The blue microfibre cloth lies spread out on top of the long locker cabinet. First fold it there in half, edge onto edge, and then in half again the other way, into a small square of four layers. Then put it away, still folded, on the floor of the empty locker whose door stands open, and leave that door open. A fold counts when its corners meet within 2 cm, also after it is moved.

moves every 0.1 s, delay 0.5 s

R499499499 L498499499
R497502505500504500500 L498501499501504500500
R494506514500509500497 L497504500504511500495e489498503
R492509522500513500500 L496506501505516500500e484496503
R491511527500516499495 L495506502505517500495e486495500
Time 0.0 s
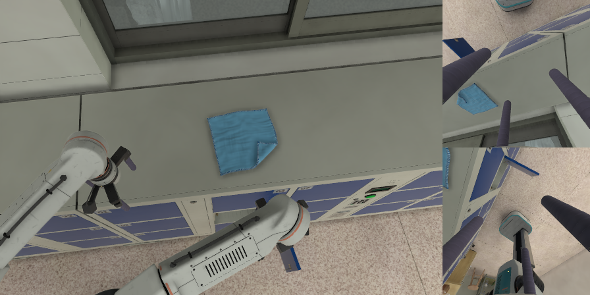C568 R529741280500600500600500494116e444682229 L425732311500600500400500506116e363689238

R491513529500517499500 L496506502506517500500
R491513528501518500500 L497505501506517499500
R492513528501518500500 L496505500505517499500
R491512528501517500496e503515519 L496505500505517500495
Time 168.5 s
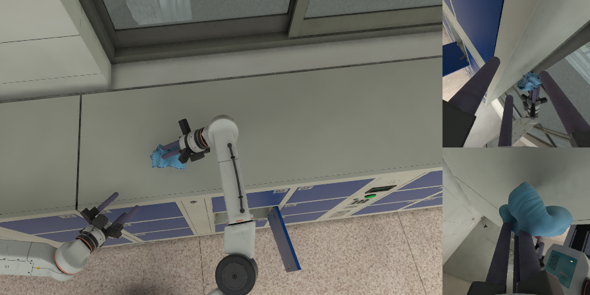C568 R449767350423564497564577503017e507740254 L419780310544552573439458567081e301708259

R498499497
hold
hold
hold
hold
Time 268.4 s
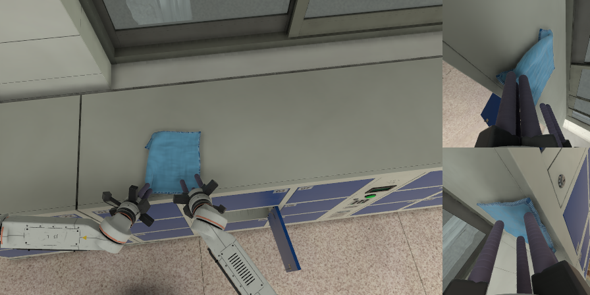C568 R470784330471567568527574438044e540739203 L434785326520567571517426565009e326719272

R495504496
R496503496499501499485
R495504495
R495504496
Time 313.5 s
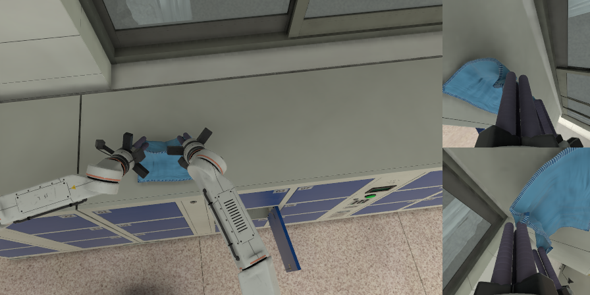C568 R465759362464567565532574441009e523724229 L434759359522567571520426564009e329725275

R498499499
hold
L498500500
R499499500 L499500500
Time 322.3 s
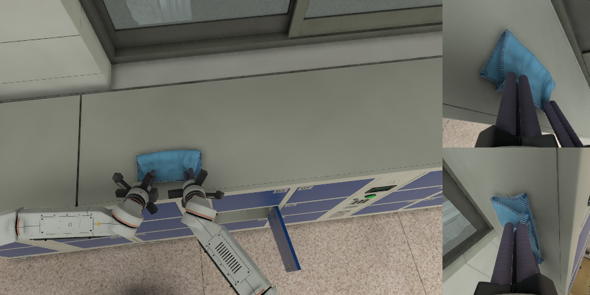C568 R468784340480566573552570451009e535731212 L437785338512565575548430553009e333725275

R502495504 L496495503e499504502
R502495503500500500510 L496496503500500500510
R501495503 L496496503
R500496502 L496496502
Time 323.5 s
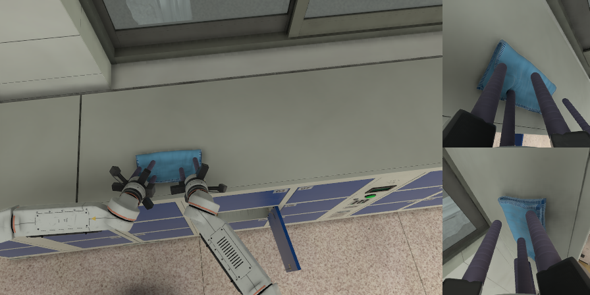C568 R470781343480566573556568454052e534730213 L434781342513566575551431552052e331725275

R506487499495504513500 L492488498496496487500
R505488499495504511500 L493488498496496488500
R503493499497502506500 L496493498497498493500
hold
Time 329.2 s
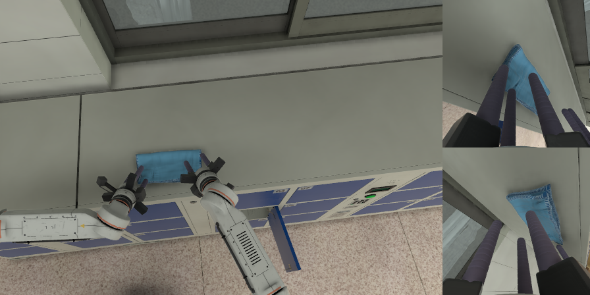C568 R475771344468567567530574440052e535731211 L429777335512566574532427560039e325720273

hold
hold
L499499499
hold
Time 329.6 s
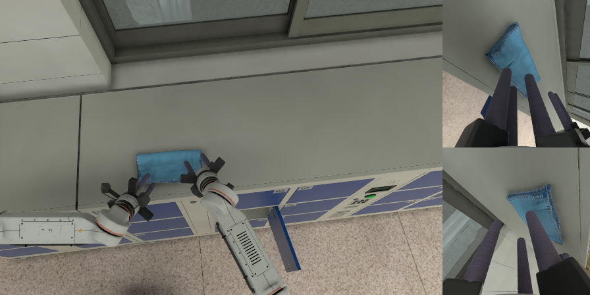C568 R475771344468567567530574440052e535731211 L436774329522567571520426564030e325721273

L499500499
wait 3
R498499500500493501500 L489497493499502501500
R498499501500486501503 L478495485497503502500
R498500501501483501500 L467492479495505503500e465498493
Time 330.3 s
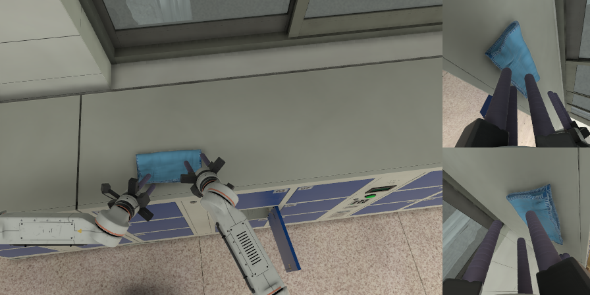C568 R475771344468567567530574440052e535731211 L436774329522567571520426564030e325721273

R497499501501483502505 L459491474494507503500e456502491
R498499501501483502500 L455491471494508504500e452502487
R498499501501482502500 L455491471494508504500e454502484
R499500501501482502500 L456491471493507504500e456503482
R499499501501483502503 L456491471493507504500e457505480
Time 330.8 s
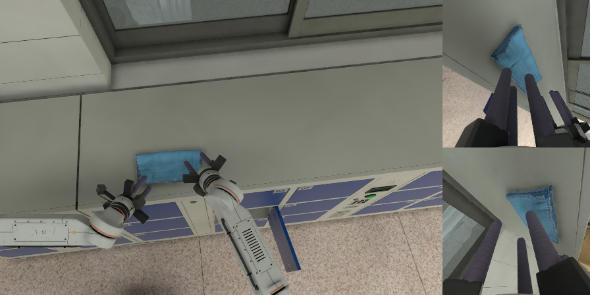C568 R475771344460567563535574443052e535733212 L432773326523569569523427565030e320720272

R499499501501483502500 L455491471493508505500e458506478
R498499501501483502500 L454491471493508505500e460508476
R498499500501483501500 L455491471493508504500e462510475
R499499500501483501503 L455491471494507504500e464510473
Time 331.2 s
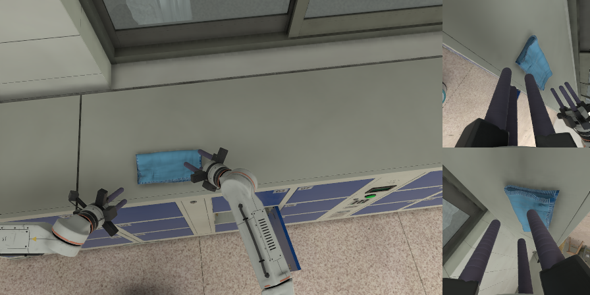C568 R474771345443565551547576455057e535737217 L413770314527575560534434567030e298720266

R499499500501483502500 L455490471494507505500e467511473
R499500500501482502500 L455490470493508505500
R500500500501482501500 L455491470493508504500
R500499500501483501503 L454491471493508504500
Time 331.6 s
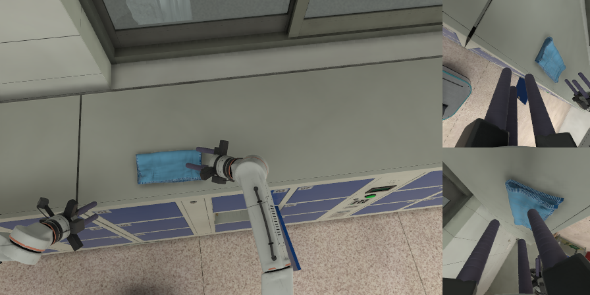C568 R474771346430562535554578470060e531740226 L394766302528582550546443568030e279722255

R500499499500484501500 L456491472493507505500
R500500499500486501500 L459491473493507505500
R500501499501491501500 L465493477494506504500
L473494483496505503500
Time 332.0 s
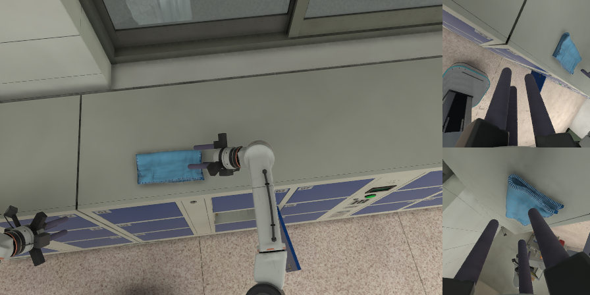C568 R474771346421560515558580487063e524741238 L375762289528588539557452567030e263728242

L485496489
hold
L500499499499500501500
hold
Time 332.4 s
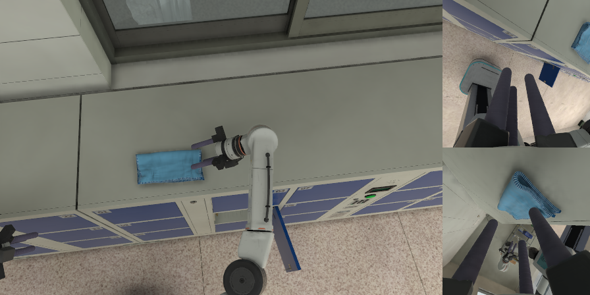C568 R475771347419558496558582502066e511744252 L356759277527592528566461564030e252733228

hold
hold
R493508497
R487519497
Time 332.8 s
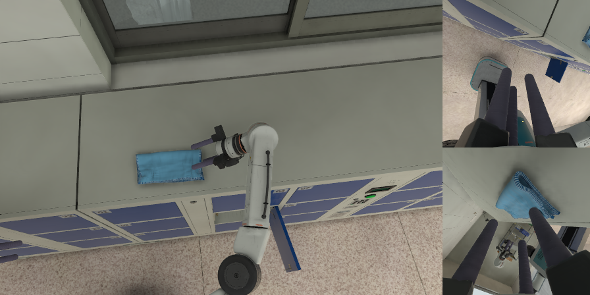C568 R475772347418558494557582504066e509744254 L348757273526594524570465562030e249736222

R488523497
R492522498
R495518498e501512504
R497514498500500500488
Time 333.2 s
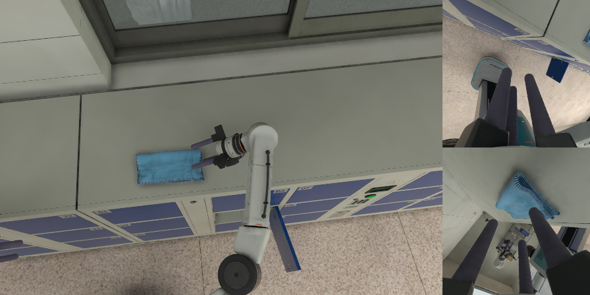C568 R475772347418558494557582504066e509744254 L348757273526594523570466562030e249736223

R499508499
R500505498500500499477
R501506499
R502504499500500500486
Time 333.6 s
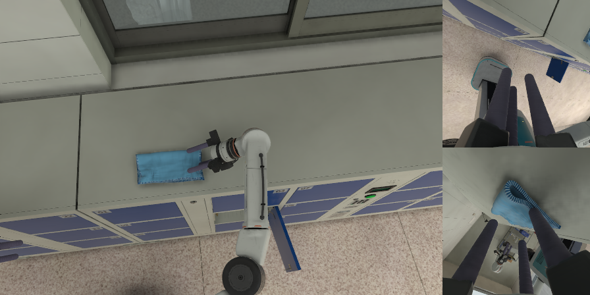C568 R470781347418558494557582504066e512747252 L349757273526594523570466562030e249736223

R502504498
R502504498500500500488
R502504499
R502504499500500499491
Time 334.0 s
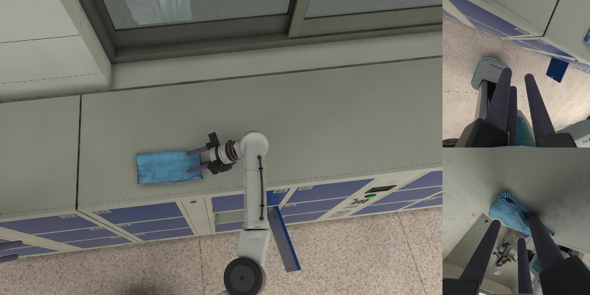C568 R469785346418558494557582504044e513749252 L348757273526594523570466562030e249736223

R502505499500500499491
R503504499500499499493
R502505499499499499494
R501505499499500499495
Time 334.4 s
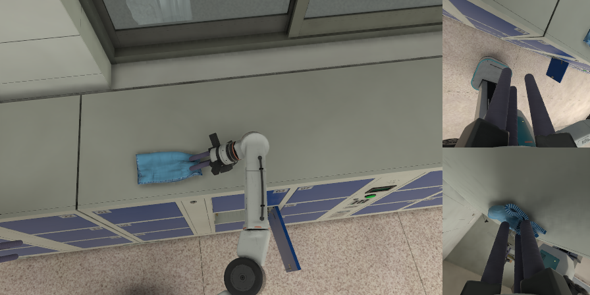C568 R470786346418557494557582504019e513750252 L348757273526594523570466562030e249736223

R500503498500500499494
R500501498500500498494
R498497498500500493500
R496492498501500487500
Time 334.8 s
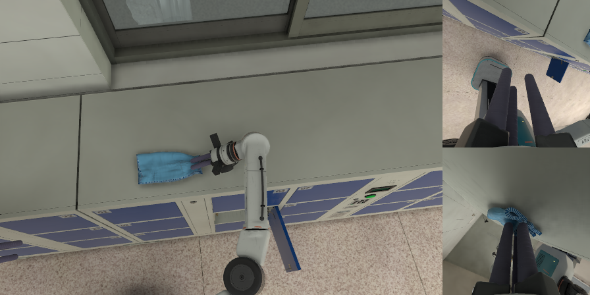C568 R471787347418557494557582505011e513750252 L348757273526594523570466562030e249736223

R494487498502500484500 L499499498
R494485498502500483500
R495486498501500484500
R495487499501500486500
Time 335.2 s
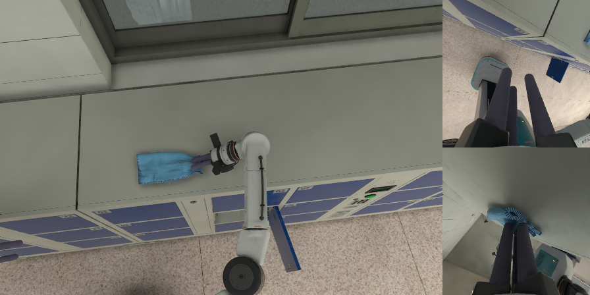C568 R471787347419558494558582504011e513750252 L348757273526594523570466562030e249736223

R497492499501500491500
hold
hold
hold
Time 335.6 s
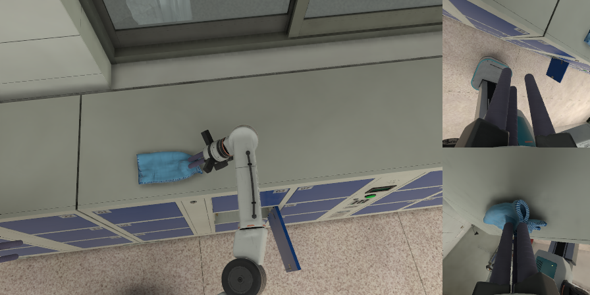C568 R469783346433574495574567505011e512741251 L348757273526594523570466562030e249736223

hold
hold
hold
hold
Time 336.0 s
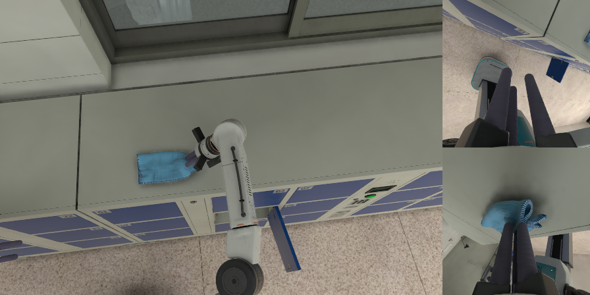C568 R468779346444583496583556506011e509735251 L348757273526594523570466562030e249736223

R496496498501500493500
R492493497501500486500e490486502
R489490496501500483500e486483503
R490490496502500482500e485481503
R490491496502499482500
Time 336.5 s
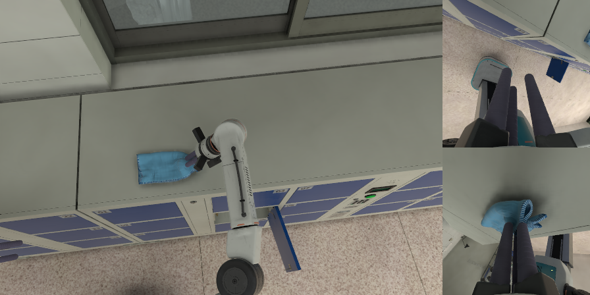C568 R468779346444583496583556506011e509735251 L348757273526594523570466562030e249736223

R490492497501499483500
R489493497501500483500
R489493497502500482500
R488494496502500482500
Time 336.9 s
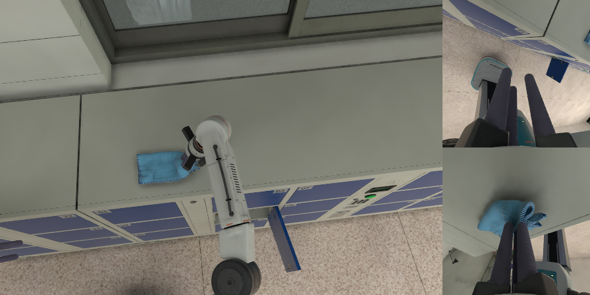C568 R464777346462592497592539506011e507729251 L348757273526594523570466562030e249736223

R487495496501500483500
R488496497501500483500e471489508
R488496497501500483500e471491508
R487497497502500483500e469491508
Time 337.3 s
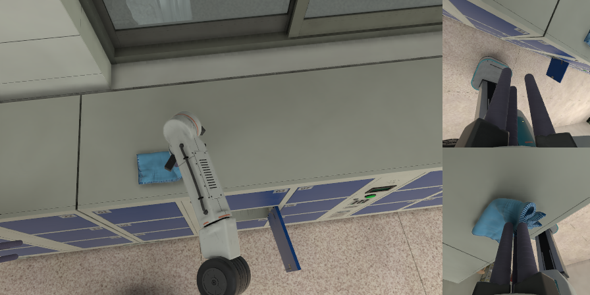C568 R459774345487599499599513507011e499720251 L348757273526594523570466562030e249736223

R486499497502500483500
R486501496501499482500
R485502496501499482500
R485505497502500483500
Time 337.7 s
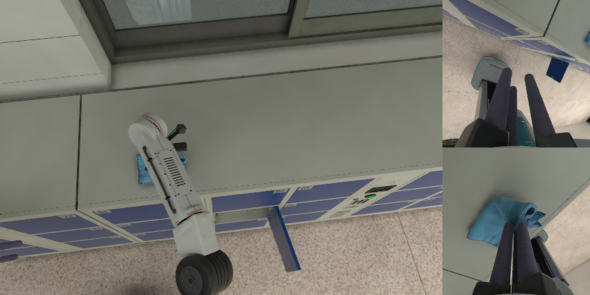C568 R454772344514599501599486507011e487713253 L348757273526594523570466562030e249736223

R485507497502500483500e463504509
R485507496501500483500
R484507496501500483500
R485506497502500484500
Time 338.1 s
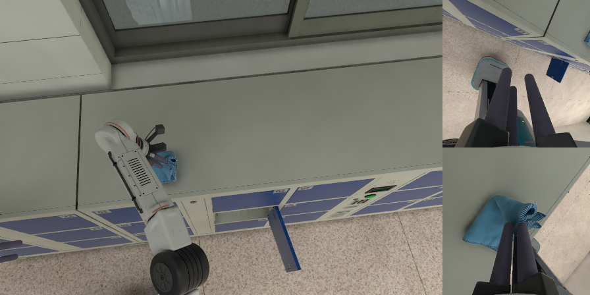C568 R447772343540592503591460507011e473708255 L348757273526594523570466562030e249736223

R487505497502500486500
R493502497501500492500
R499500498
hold
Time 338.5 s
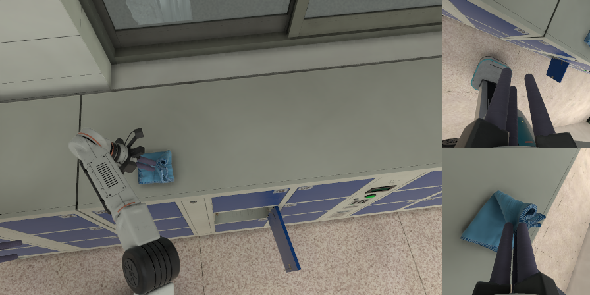C568 R440775342563578504578437506011e457708258 L348757273526594523570466562030e249736223

hold
hold
hold
R501500499
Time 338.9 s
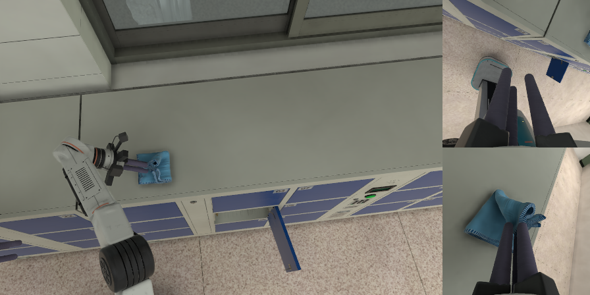C568 R435777341575566506566425505011e443710259 L348757273526594523570466562030e249736223

hold
hold
hold
hold
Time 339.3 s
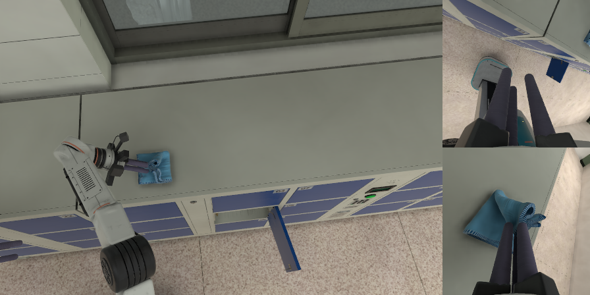C568 R435777341575566506566425505011e443710259 L348757273526594523570466562030e249736223

R501499499500500495500
R502500499501500490500e485510505
R501500499501500487500
R501500499501500487500
R501499498501500488500
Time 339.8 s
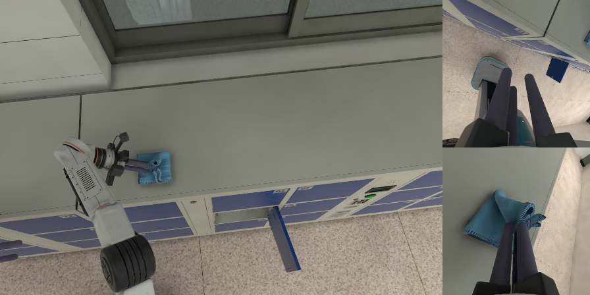C568 R435777341575566506566425505011e443710259 L348757273526594523570466562030e249736223

R502498498501500489512
R501499498
R499499499500499498519
R496496499
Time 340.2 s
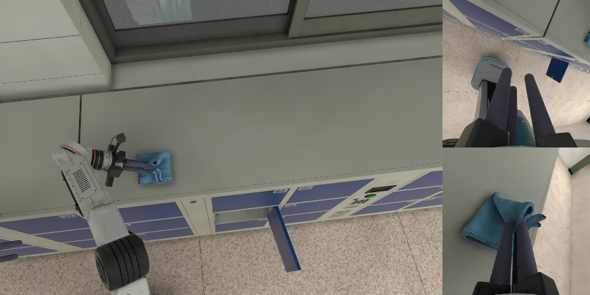C568 R436778341582557506557418504011e438713260 L348757273526594523570466562030e249736223

R491494498
R485491497500500501500
R482489498500500504507e491504500
R486487500500500509500e503500501
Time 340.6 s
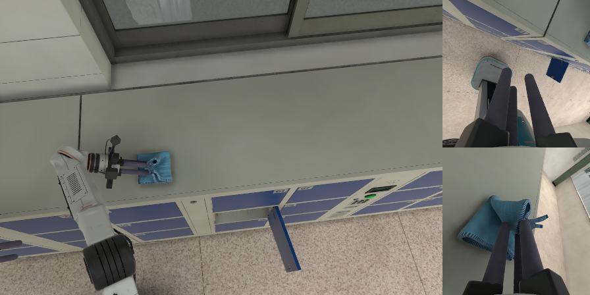C568 R435778341590544506544410503023e430715260 L348757273526594523570466562030e249736223

R492487501499500515504e513495501
R497487502498501518500e518494501
R499488503499501518504e520495502
R499490503499500517500
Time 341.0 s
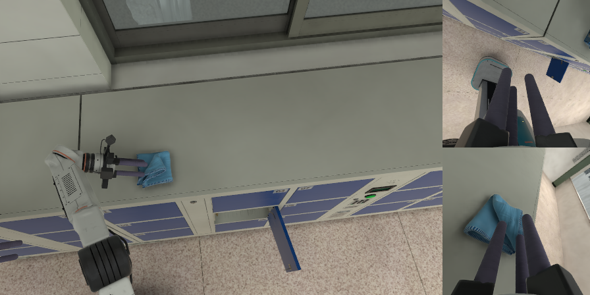C568 R431776341590544507544410504035e427716259 L348757273526594523570466562030e249736223

R499491502499500515500
R500494500499500509500
R501497499500500503500
hold
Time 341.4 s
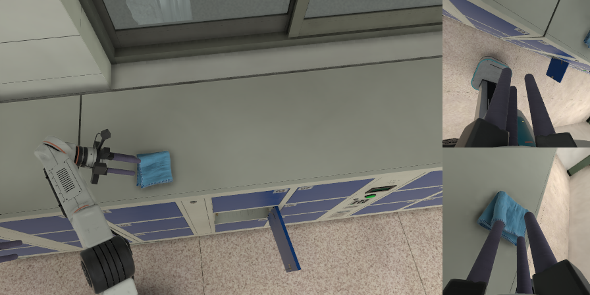C568 R426770342579561506561421505046e432713259 L348757273526594523570466562030e249735223

hold
hold
hold
R502499498
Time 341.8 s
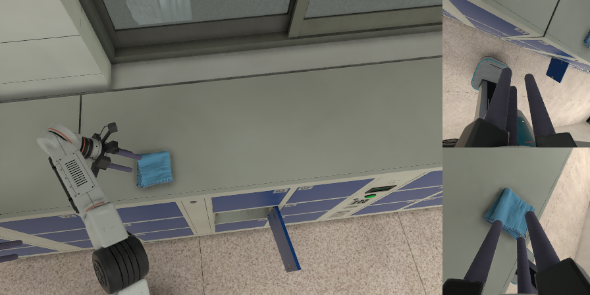C568 R425767343565576504576435506050e439710259 L348757273526594523570466562030e249736223

R503499498
hold
hold
hold
R503498501499499507500
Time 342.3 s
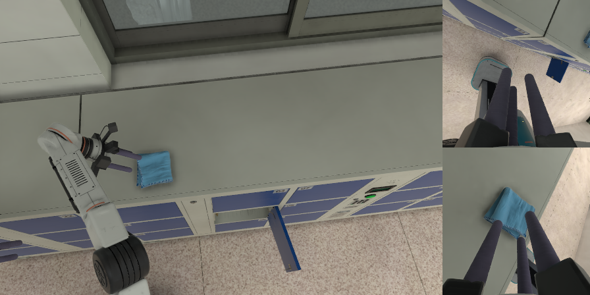C568 R425767343565576505576435506050e439710259 L348757273526594523570466562030e249736223

R505496503499499515496
R508495503499500518500
R507495503498499518494
R505496503498499517500e527506504
R504496503499499517500
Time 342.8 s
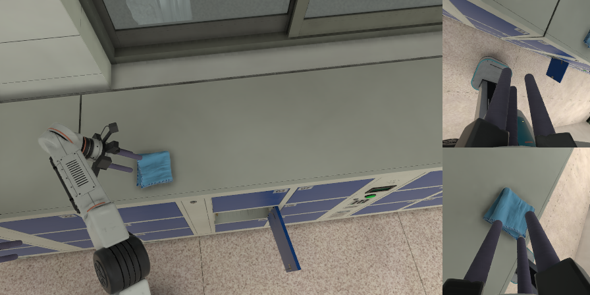C568 R426767343565576505576435506050e440710258 L348757273526594523570466562030e249736223

R504497503499499518500
R503498502498500518500
R503499502498500518500
R502500502498499518497
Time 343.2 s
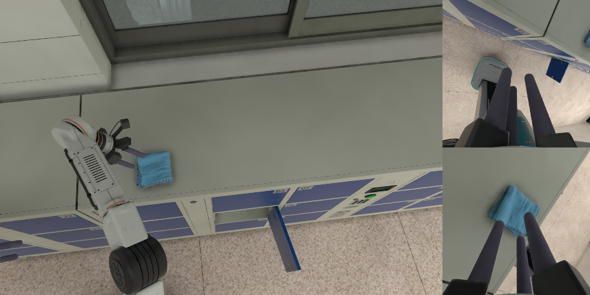C568 R428765345544590503589455508044e451708258 L348757273526594523570466562030e249736223

R501500502498499517500
R500501502498500517500e520516504
R499502501498500518500
R499503501498500518500
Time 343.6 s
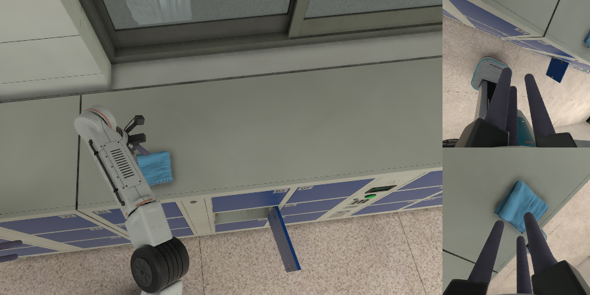C568 R429764347519598501598481510044e463710259 L348757273526594523570466562030e249736223

R498504501499500517500
R497505500499500517500
R497505500498500518500
R497505500498500518500
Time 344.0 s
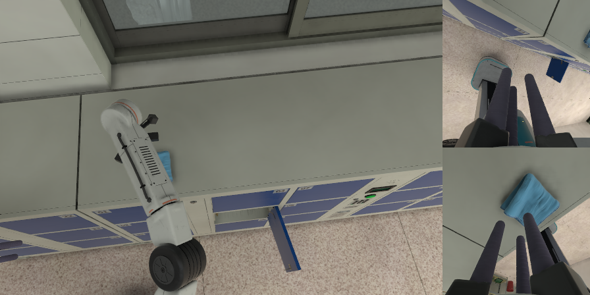C568 R429764349493600498599507511041e473714260 L348757273526594523570466562030e249736223

R497506501498500518500e517525504
R496506500498500518500
R497506500498500517500
R497504500498500515500
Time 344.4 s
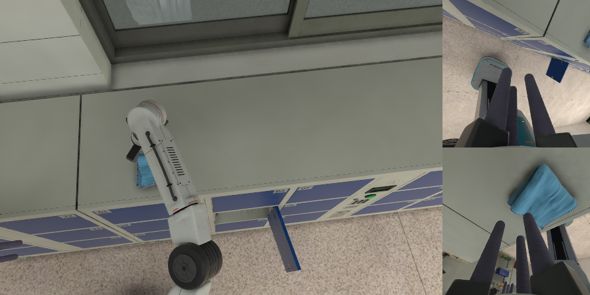C568 R428767349467594496594533511041e483720260 L348757273526594523570466562030e249736223

R498502499499500509500
hold
R499499498
hold
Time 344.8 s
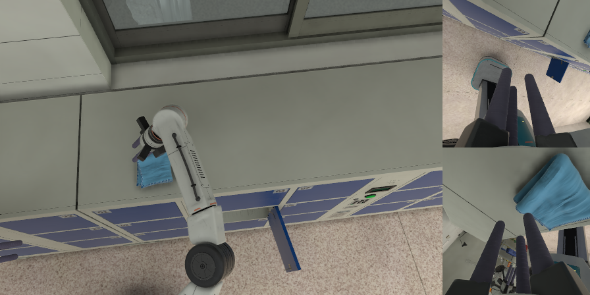C568 R426769350442582493581558509041e491730261 L348757273526594523570466562030e249736223

hold
hold
hold
R500499499
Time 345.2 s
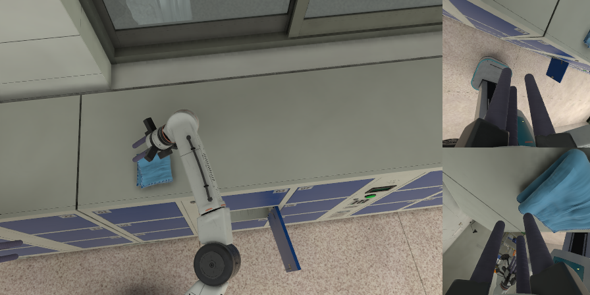C568 R425771351431572492572569508041e495735261 L348757273526594523570466562030e249736223

hold
hold
hold
R494507500
R488515501
